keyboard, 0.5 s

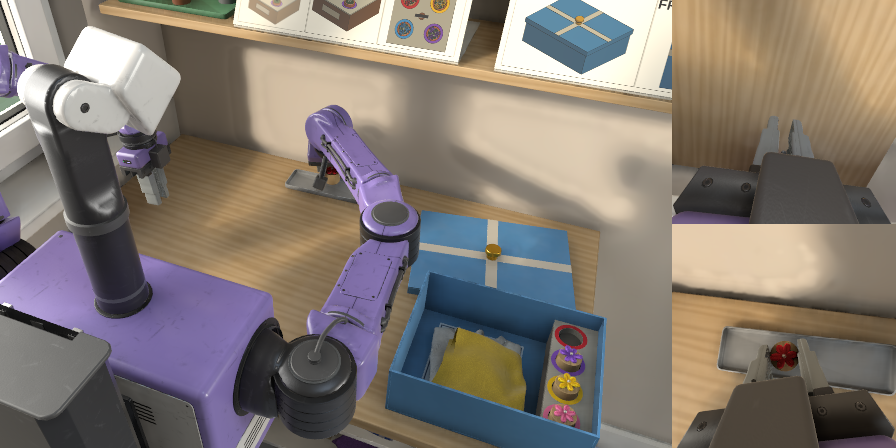R -1 786 1139, 3 85 53, 100 0 -6, 34. L -351 729 964, 8 100 -3, -36 1 -93, 16. Base. Camera 841, 1 64 77, 100 -1 0

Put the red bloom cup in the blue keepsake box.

R> d20 r19 s47 e1 x6
